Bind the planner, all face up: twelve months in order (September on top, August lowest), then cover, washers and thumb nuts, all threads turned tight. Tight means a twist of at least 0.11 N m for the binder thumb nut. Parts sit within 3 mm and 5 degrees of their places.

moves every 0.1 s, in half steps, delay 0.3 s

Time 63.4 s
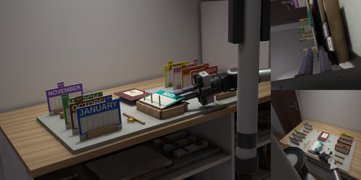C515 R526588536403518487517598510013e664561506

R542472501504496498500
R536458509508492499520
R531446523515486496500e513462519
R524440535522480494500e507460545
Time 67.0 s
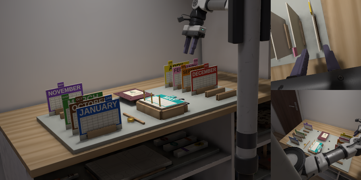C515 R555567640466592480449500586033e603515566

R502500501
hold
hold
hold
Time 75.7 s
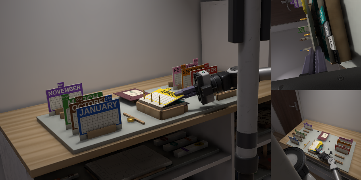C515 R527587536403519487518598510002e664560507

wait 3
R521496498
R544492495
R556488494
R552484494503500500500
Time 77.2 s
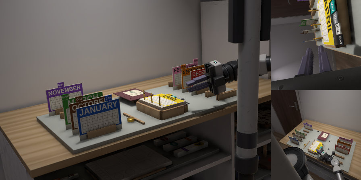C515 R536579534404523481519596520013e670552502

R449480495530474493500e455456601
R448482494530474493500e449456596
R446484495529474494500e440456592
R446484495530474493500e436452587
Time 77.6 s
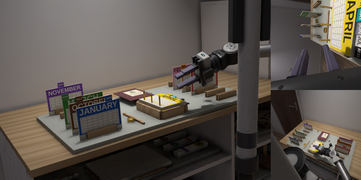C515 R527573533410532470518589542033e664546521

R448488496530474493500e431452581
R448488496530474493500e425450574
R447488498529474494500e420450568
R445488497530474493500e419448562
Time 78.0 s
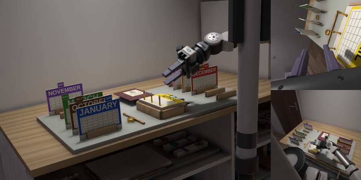C515 R516569531419544462512577563033e652536540

R445492497530474493500e417450556
R447492498530474493500
R446492500529474491500
R446492500529474491500
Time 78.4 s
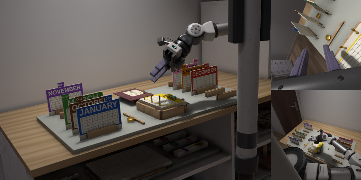C515 R505567530429556458502562579033e636526554

R446494500530474493500e410456528
R444496501530474493500e409454522
R444496501530474493500e411454516
R444498501530474493500e406458510
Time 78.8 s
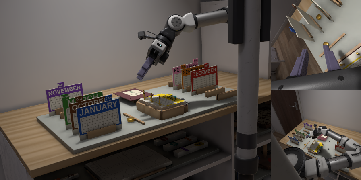C515 R494565530440569459490544589033e618517563

R446498502530474493500e412464505
R445496504529474494500e411462499
R445500504530474493500
R445502504530474493500
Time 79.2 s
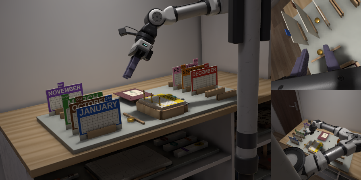C515 R482565530451580464474526593033e599509566

R442506502526478492500
R442510502522482494500e416484483
R450514500515488496500e436492485
R466516499508494499500e460502490
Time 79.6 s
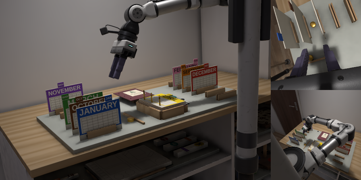C515 R471564530461588474458508590033e581502565

R483512500e481506496
R494506501e496502499
hold
hold
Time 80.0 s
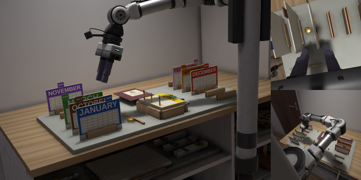C515 R461567530466592480449500586033e568501562

hold
hold
hold
R495516496500498500497
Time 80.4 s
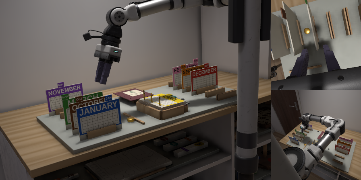C515 R460568530466592480449500586033e567501562

R489532492
R484548488
R482550487e478526496
R483546490e481522496
R488534493e484512495
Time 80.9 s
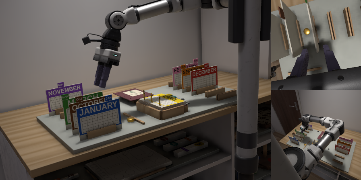C515 R459572529466592480449500586033e565503562

R494520495
hold
hold
hold
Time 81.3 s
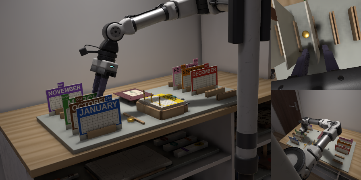C515 R456580527467592480449500586030e561508561

R499500502500500500470
hold
R500500500
hold
hold
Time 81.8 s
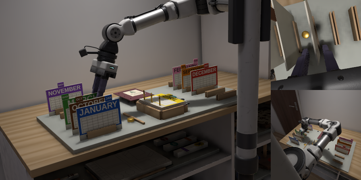C515 R456580527466592480449500586030e561508561

hold
hold
hold
hold
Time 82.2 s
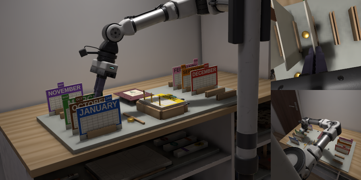C515 R456580527466592480449500586002e561508561

hold
R500478500
R502454501
R508436503497502500500e516468502
R518434506493504502500
R528438509486512505500
R537446510478520506500
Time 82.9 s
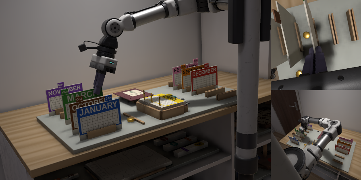C515 R456575527466592480449500586002e561506561

R541458508471524506500e574506517
R542466506470526507500
R544474505470526507500
R546480504470526507500
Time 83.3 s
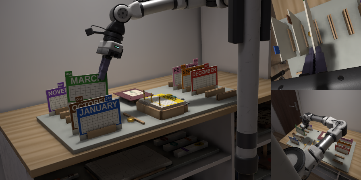C515 R462563529461588474458508590002e571502563

R548484506470526507500
R550488507470526507500e586528501
R551492505470526507500
R551494505470526507500
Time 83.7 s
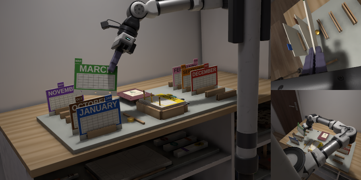C515 R471558530451580464474526593002e587506566

R551496505470526507500
R551500505470526507500e586540481
R549504504470526507500e584540477
R549504504470526507500e580540472
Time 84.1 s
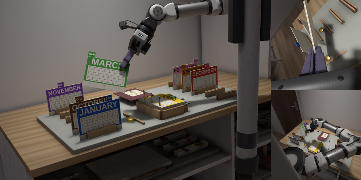C515 R482556532440569459489544589002e604512566

R549506504470526507500e582548466
R551506505471526509500e581542461
R549512504471526509500
R548514506470526507500
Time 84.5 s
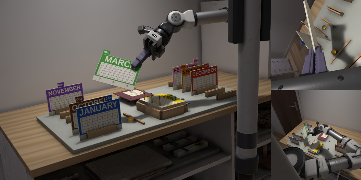C515 R492557533429556458502562578002e621520562

R548514506470526507500
R548514506470526507500
R548516503470526507500
R546518504470526507500e563540432
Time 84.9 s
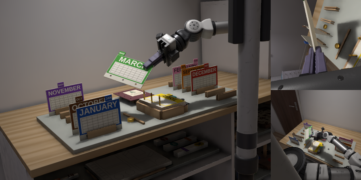C515 R502559534419544461512577562002e638529553

R545520503470526507500e558538428
R545522503471526506500
R545524503471526506500
R545526503472526507500
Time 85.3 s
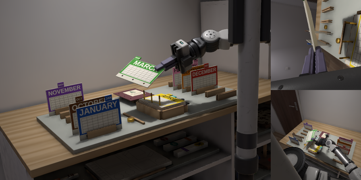C515 R512562535410532470517589542002e652539540

R545532503474522508500
R543536502478518506500
R532540501486512502500
R518536499
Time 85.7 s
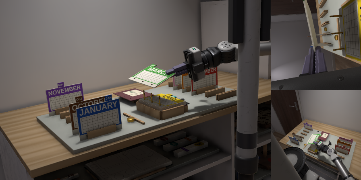C515 R521568536404522481518596520002e662547524

R507524500
R502510501500500500500
hold
hold
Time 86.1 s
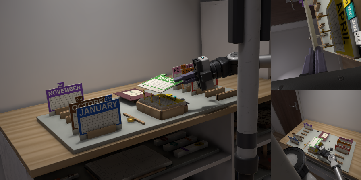C515 R527575536403519487518598510002e666555509

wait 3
R500506500
R500514500
R500520500
R500522500
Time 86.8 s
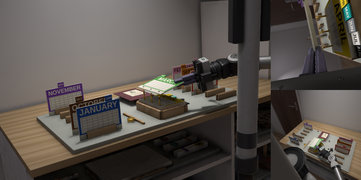C515 R527575536403519487518598510002e666556509

R500526500
R498532499e496514492
R500534497e494514491
R501532498e494514491
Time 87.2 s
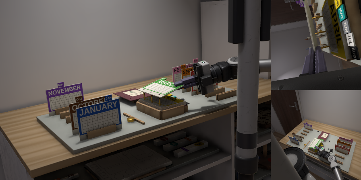C515 R527579536403519487517598510002e665558507

R500520500
hold
hold
hold
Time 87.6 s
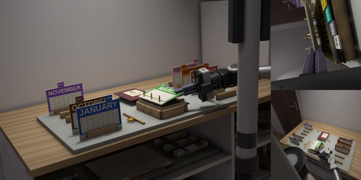C515 R527585536403519487517598510002e664561505

R500500500500500500511
hold
hold
hold
hold
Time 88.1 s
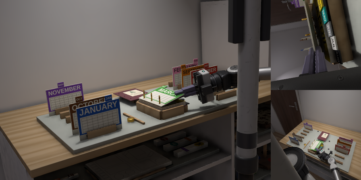C515 R526586536403519487518598510002e664562505

hold
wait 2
R522496497
R544492495
R554488495
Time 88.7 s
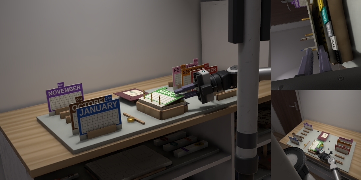C515 R526586536403519487518598510013e664562505

R551486495
R544476500503496500500
R540464510508492499520
R534454525517484497500
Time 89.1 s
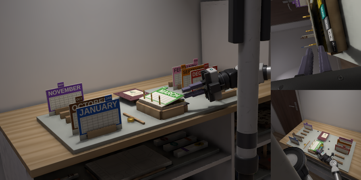C515 R535585535403519487518598510013e667560498

R529454539525478493500e506466546
R523458547528474493500e500466564
R519464549528474493500
R518470553529474494500
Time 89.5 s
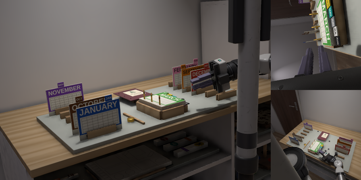C515 R543577538404522482518596520013e670556495

R517474555530474493500
R516476556530474493500
R516478556529474494500e479470566
R516482559529474494500e477466565
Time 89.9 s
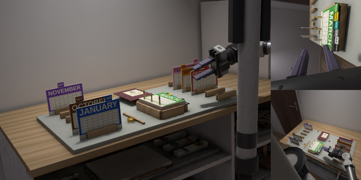C515 R547570549410532470517589542033e669550508

R515486561530474493500e475464564
R515488561530474493500e472466561
R514488562529474491500e469468559
R515490563529474491500e470464555
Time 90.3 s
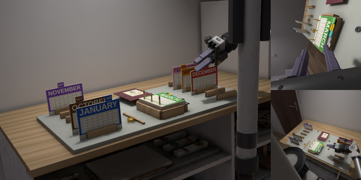C515 R550566560418543462511577562033e665544521

R515492563530474493500e466466552
R515494563530474493500e467466548
R514494565530474493500e467464545
R514496565529474491500e466464542
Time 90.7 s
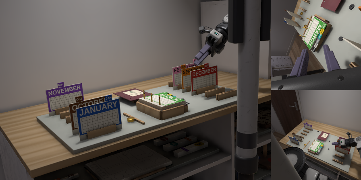C515 R553563573429556458502562578033e659537533

R516498566530474493500e462470542
R516500566530474493500e462472539
R515500568530476493500e465470534
R516502569529476491500e463468533
